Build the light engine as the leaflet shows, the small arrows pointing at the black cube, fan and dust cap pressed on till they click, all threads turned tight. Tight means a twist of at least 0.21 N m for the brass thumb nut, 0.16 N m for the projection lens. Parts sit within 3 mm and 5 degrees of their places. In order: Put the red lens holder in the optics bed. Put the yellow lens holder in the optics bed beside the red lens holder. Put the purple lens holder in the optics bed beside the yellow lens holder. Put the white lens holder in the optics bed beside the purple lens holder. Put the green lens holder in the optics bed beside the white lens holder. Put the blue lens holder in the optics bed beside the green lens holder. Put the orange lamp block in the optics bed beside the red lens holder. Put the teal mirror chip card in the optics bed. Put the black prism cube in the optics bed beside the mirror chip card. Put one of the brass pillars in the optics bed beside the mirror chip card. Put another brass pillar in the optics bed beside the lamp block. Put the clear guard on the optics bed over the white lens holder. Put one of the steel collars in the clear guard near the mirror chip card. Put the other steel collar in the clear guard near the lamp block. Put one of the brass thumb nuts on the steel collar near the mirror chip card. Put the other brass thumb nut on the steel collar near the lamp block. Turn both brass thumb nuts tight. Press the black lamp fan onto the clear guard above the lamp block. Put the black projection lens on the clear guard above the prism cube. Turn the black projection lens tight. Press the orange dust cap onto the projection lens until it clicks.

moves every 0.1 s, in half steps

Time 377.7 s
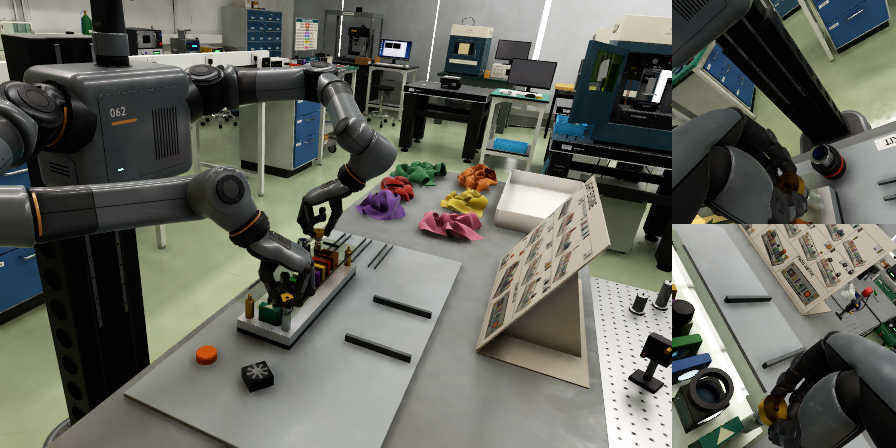C523 R489607417501600500599499510010t514532622i525565626m506551620r486543556e384558371 L499608488499600500599501489016t521469623i525434625m506439624r486457556e492536561

L496498509502532499500t495463482
L496498509502522499500
hold
hold
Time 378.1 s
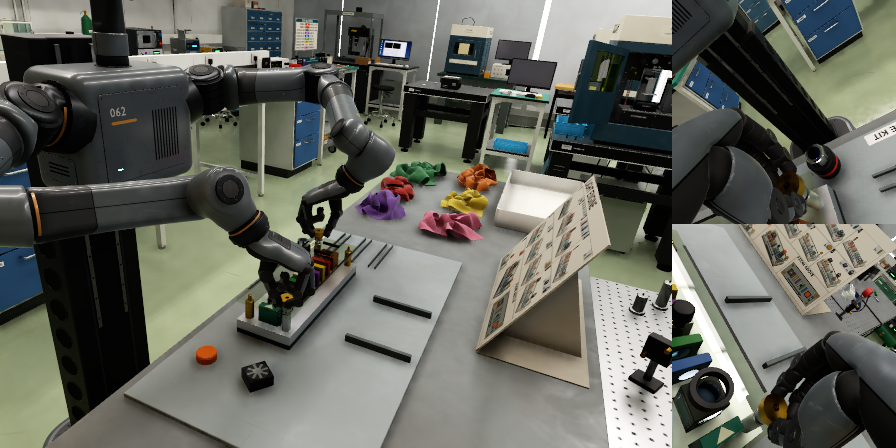C523 R489607417501600500599499511010t514532622i525566626m506551621r486543556e384558371 L499608488499600500598501479016t520469623i525434625m506439624r486457556e493537559

Rt511527489i498477491m500501500
Rt504510497i499492498m500501500 Lt495463481
Rt500499500i500501500
Rt500499500i500501500m500501500
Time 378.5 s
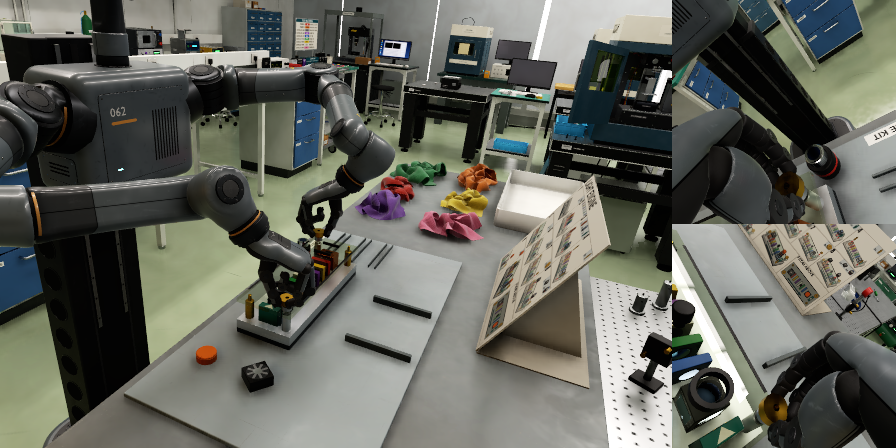C523 R489607417501600500599499510013t514530622i525567626m506552620r486543556e384558371 L499608488499600500598501479017t518469623i525434625m506439624r486457556e493537559

R499498512t501498500i500502500m500502501
Rt501498500i500502500m500503501
Rt501495500i500505499m500510502r500499502
Rt502490500i501507499m500521503r500499505 Lt505466484
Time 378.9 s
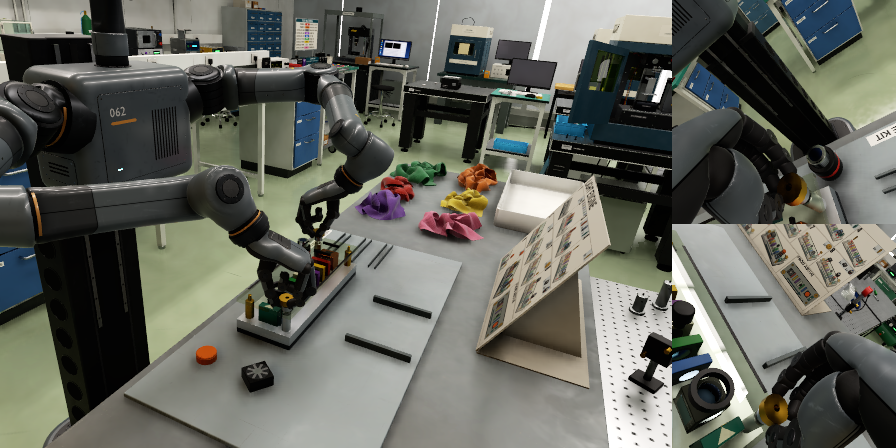C523 R489607418501600500599499510021t514527622i526571625m506557621r487542557e385558371 L498608488499600500598501478000t502454616i525437624m506444622r486457556e493537558

Rt502493501i500504499m500524503r500499505 Lt517471487i498521492m500514492
Ri500501500m500521502r500499505 Lt516482493m500515493
Rm500506501r500499505 Li499515494m500516492
R504504498i500499500m500497501r500499505 L513504503t514484492i499515494
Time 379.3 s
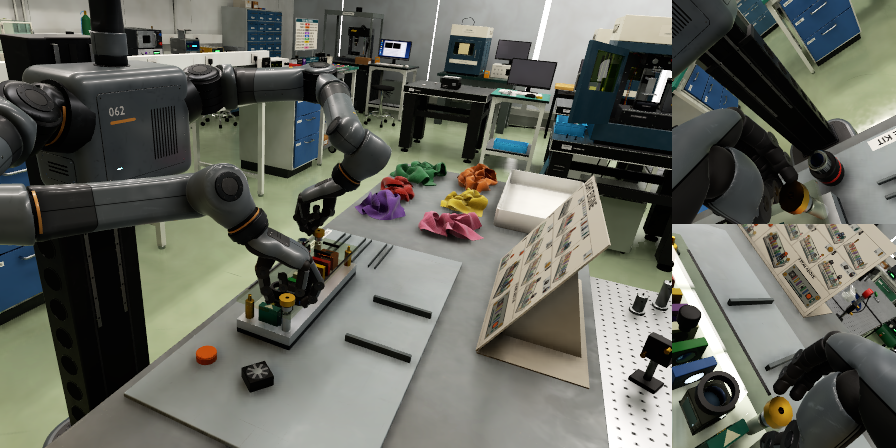C523 R489607419501600500599499511039t516521623i526573625m506578624r487541564e385558371 L497608489499600500597501477000t507446615i524442623m506441624r486457556e493537559

Rm500493501 Lt514484492i499517494m500518491
Lm500519490
R503500501501498502500m500498500 Lt513483492m500520490
R504502500501478502500 Lt513483491i499518492m500521489
